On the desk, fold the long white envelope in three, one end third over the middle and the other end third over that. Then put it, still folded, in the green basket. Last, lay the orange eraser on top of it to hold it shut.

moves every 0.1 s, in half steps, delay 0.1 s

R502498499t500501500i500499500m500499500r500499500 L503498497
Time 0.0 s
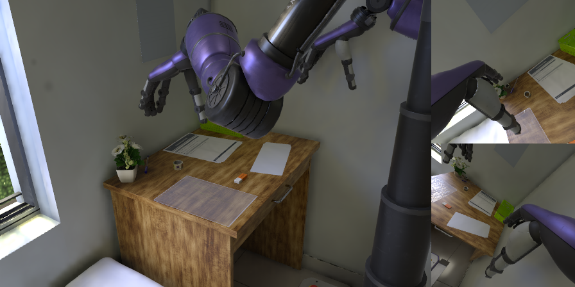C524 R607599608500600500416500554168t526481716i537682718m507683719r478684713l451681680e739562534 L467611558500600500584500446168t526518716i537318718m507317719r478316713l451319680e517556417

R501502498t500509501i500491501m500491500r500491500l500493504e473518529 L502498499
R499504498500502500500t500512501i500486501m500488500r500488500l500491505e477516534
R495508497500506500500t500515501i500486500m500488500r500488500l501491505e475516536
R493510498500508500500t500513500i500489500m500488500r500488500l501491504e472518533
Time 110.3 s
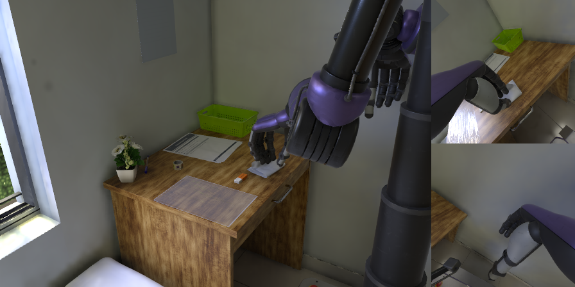C524 R638609568500600500551500586118t516479714i537623719m507623719r478624713l452628691e739555506 L554662567498600505567505426017t526440718i536397720m507396719r478395713l452392691e555573417

L489512512502496501500
L489512512
L489510512500498500500
L488510510501498502500
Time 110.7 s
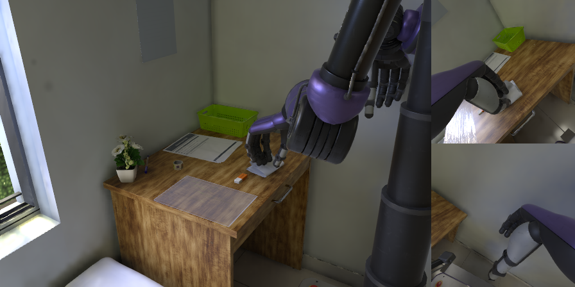C524 R638609568500600500552500586118t516479714i537623719m507623719r478624713l452628691e739555506 L551665570498600505568505427017t526440718i536397720m507396719r478395713l452392691e556573420

L488508510501498502500
L492508509
L492508509502498501500
L493510506e491492526
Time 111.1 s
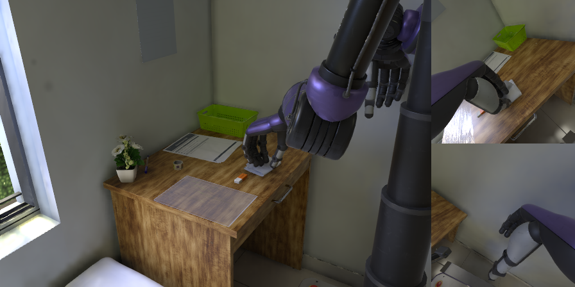C524 R638609568500600500552500586118t516479714i537623719m507623719r478624713l452628691e739555506 L549667573498600505569505428017t526440718i536397720m507396719r478395713l452392691e556572423

L495510506502498499500e490492524
L497512503500498500500e494494523
L500512500e495496520
L501512498
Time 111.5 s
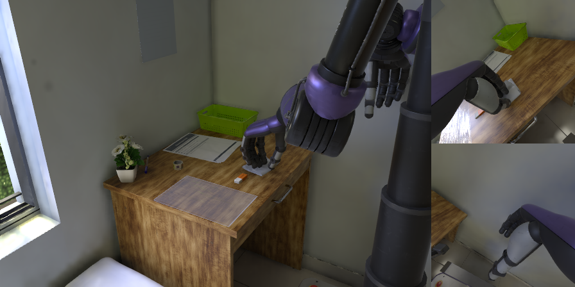C524 R638610568500600500551500586118t516479714i537623719m507623719r478624713l452628691e739555506 L547669574498600505570505429017t526440717i536397720m507396719r478395713l452392691e556572425

hold
Li501499499
L501512496
hold
hold
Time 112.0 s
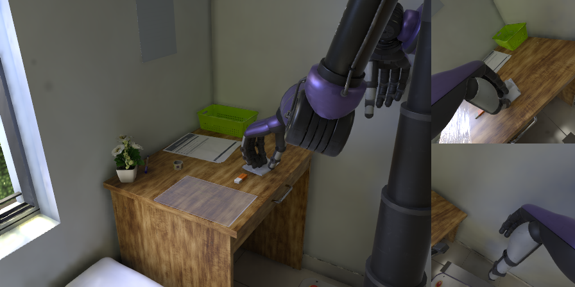C524 R638610568500600500551500586118t516479714i537623719m507623719r478624713l452628691e739555506 L547669574499600505570504429017t525440717i537396719m507396719r478395713l452392691e556572426

L499512496498500499500t502501501
L496510499494500495500t501500500i500498500r500502500l500503500
L494506502489500491500t501495499i499501500m500501500r500505500l500505500
L495502504486500487500t501490497i499503499m500502499
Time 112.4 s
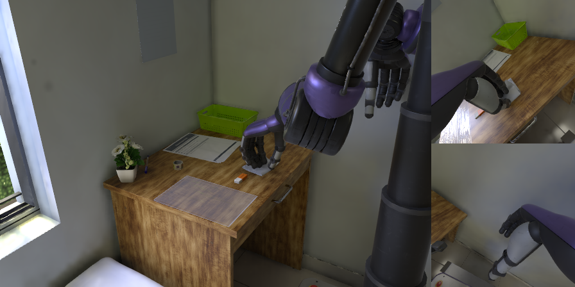C524 R638609568500600500552500586118t516479714i537623719m507623719r478624713l452628691e739555506 L547669575501600503570501429018t526440718i537396719m507397719r478396713l452392691e555571427

L497500503488498487500t501487496i499505499m500503499e470478548
L498500501491500490500t501489497
Li500503499e477484528
Lt500497499
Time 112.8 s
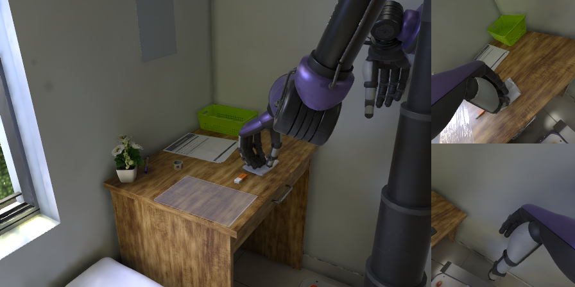C524 R638610568500600500551500586118t516479714i537623719m507623719r478624713l452628691e739555506 L546669575510599494570489429006t527431715i536398718m507399718r478400713l452397691e551568434

Lt500500501i500501500m500500501
Lt500504501i500499501m500499501
L501498498t500505502i500498501r500501500l500501500
Lt499502503
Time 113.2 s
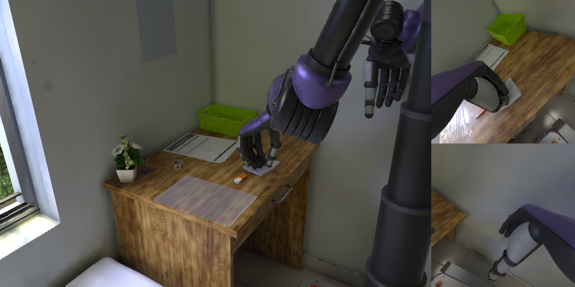C524 R638609568500600500551500586118t516479714i537623719m507623719r478624713l452628691e739555506 L546669575510599493569488429003t527429715i536400718m507400718r478400713l452397691e550568434

Li500499501
Ll500501500
hold
hold
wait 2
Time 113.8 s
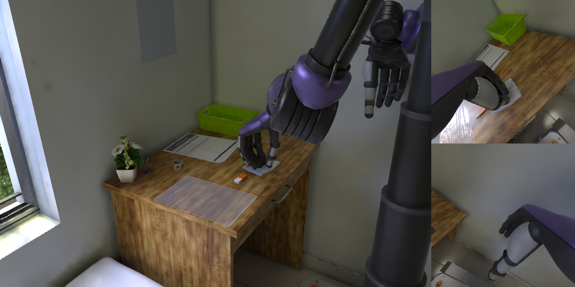C524 R638609568500600500552500586118t516479714i537623719m507623719r478624713l452628691e739555506 L547669575510599493569488429003t527429717i536400719m507400718r478401713l452398691e550568434

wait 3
L501502498504500505500
L505504494510500512500
L508508491515500516500
L510512491520500519500
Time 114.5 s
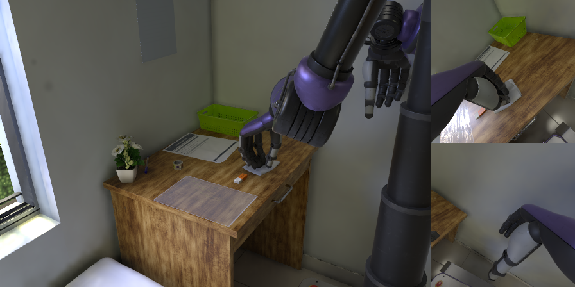C524 R638610568500600500551500586118t516479714i537623719m507623719r478624713l452628691e739555506 L546669575505600498570495429003t527430718i536400719m507399718r478401713l452398691e551569432

L508514493518500518500
L506516492512500513500
L503518495506500507500
hold
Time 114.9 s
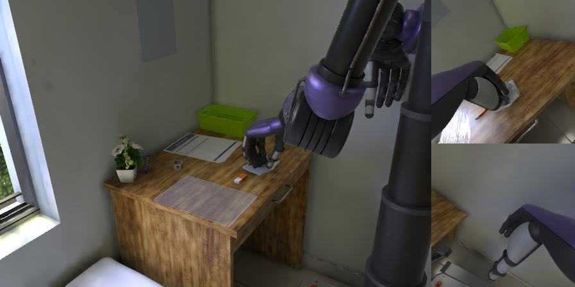C524 R638609568500600500552500586118t516479714i537623719m507623719r478624713l452628691e739555506 L547669575494599509570511429004t525430717i536399719m507399718r478401713l452398691e555572425

Lt502503500
Lt502505501
Lt502506501i500493500m500492500r501493499l501493500
Lt502507502i499493500m500492499r502493499l500489501
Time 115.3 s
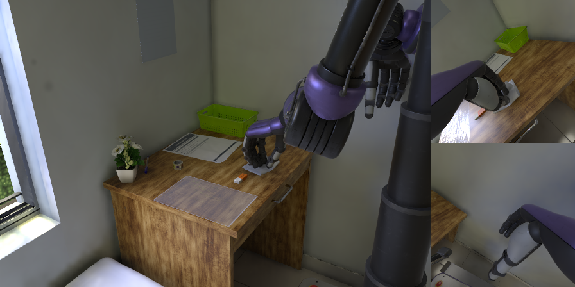C524 R638609568500600500552500586118t516479714i537623719m507623719r478624713l452628691e739555506 L547669575495599509570510429005t525430717i536399719m507399718r478401713l452398691e555572424

Lt502508502i499493500m500492499r501493499l500488501
Lt502506503i500493500m500492500r500492499l500488501
Lt502505503i501493500m500490501r500492500l501489500
Lt503503503i501492500m500490501r500491500l502489500
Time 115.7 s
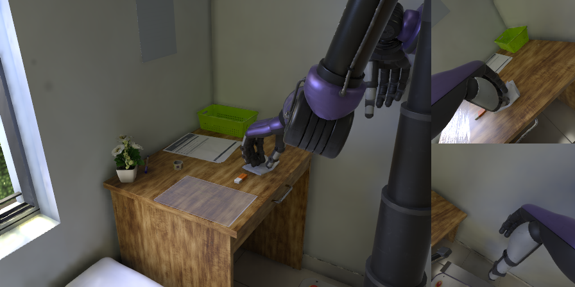C524 R638609567500600500551500586118t516479714i537623719m507623719r478624713l452628691e739555506 L547669575495599509570511429016t525431717i536389719m507387718r479391711l452383692e555572424

Lt504502501i500491500m500490501r499489501l501490499
Li500490501m500489501r499489501l499490499
Lt504504500i500489501m500491501r499489501l498491499
Lt504506500i501491500m500494500r499490500
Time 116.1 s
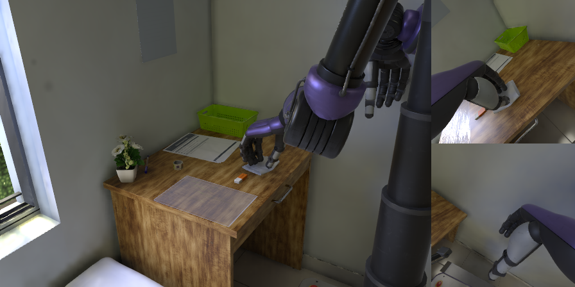C524 R638609567500600500551500586118t516479714i537623719m507623719r478624713l452628691e739555506 L547669575495599509570510429028t525430718i536378719m507374719r479377712l453369691e555572424

Lt504507500
Lt504505500i500497500
Lt502501500
Lt501499501
hold
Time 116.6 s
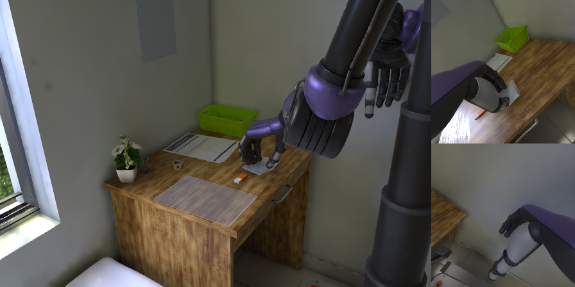C524 R638609568500600500551500586118t516479714i537623719m507623719r478624713l452628691e739555506 L547669575495599509570510429035t526431716i537370719m507370719r478369712l452365691e555572424

L498514501498498499500
L495514504492500494500
L492510507486500487500
L490502507480500483500e468474561
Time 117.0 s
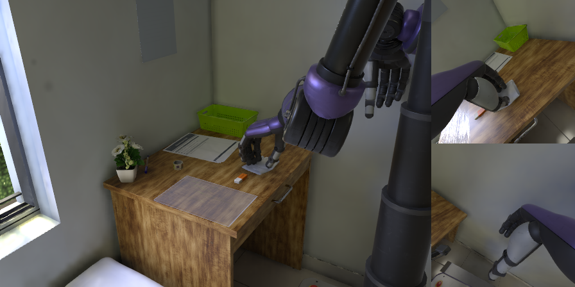C524 R638609567500600500552500586118t516479714i537623719m507623719r478624713l452628691e739555506 L547670575497600507570507429033t525429716i537370719m507370719r478369712l452365691e554571426

L492498507482500482500t501501501e462472563
L495500504485500486500e464472554
L500502500491500492500
L501504498
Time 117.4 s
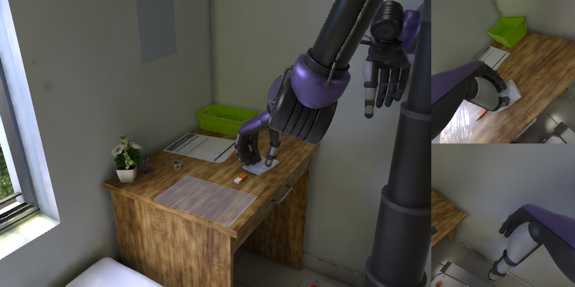C524 R638610568500600500551500586118t516479714i537623719m507623719r478624713l452628691e739555506 L546668576509599495570490429033t526431717i536372719m507371718r478369712l452365691e548567435

L501504496498500499500
hold
Lt500507501i500501501m500501501r500502500l500502500
L504506493i500510501m500510501r500510500l500511500
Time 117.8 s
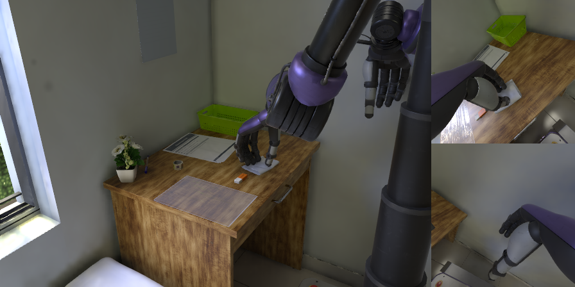C524 R638609568500600500551500586118t516479714i537623719m507623719r478624713l452628691e739555506 L546668576510599494570489429033t526431717i537372719m507371719r478369712l452365691e548567435

L508506485498498499500i500511500m500511500r500511500l500512500
L512506478498496499500t500502500i500514500m500512500r500511500l500512500
L514506475498494499500i500514500m500512500r500511500l500512500
L514504475498494501500i500513500m500512500r500511500l500512500
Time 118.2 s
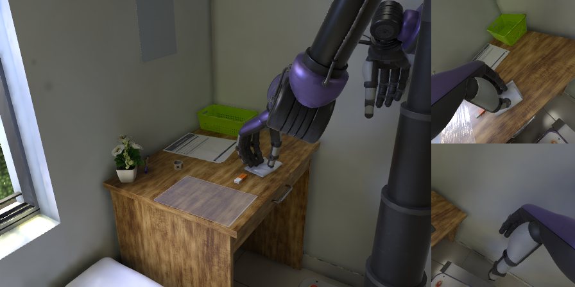C524 R638610568500600500551500586118t516479714i537623719m507623719r478624713l452628691e739555506 L547668574510599494571488430029t526438718i537383720m507382719r478380712l452377691e548567434

L514504475498496501500i500507500m500512500r500511500l500512500
L514504475498496499500i500507499m500505500r500510500l500506500
L514504475498496499500m500506499r500504500l500505500e496500501
L516504475498496501500t501489496i500507498m500503498r500507500l500505500e498500501
